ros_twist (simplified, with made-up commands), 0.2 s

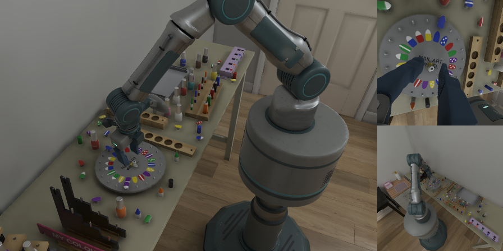R 362 439 882, 17 -23 -96, 3 -97 24, 36. Base. Camera -248 969 1672, 46 -61 -64, -78 -63 5

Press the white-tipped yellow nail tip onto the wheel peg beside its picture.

twist: {linear: {x: -0.027, y: -0.004, z: 0.002}, angular: {x: 0.38, y: -0.23, z: -1.46}}
gripper: {position: 0.050}
cmd_vel: {linear: {x: 0.000, y: 0.000}, angular: {z: 0.00}}
